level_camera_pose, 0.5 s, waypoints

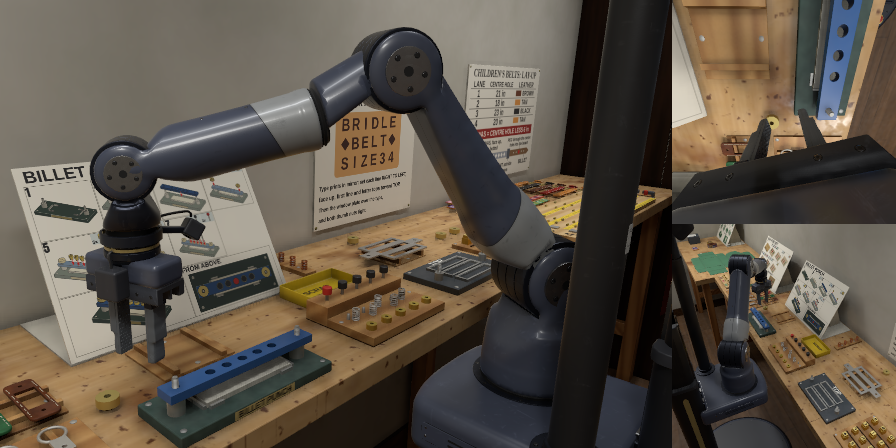R -234 333 637, 1 100 0, 91 -1 -42, 42. Base. Camera 413, 1 26 97, 100 -3 0
R441583409501600500591499458042 B500500500

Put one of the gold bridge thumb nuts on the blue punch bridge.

R431592407500600500594500466042
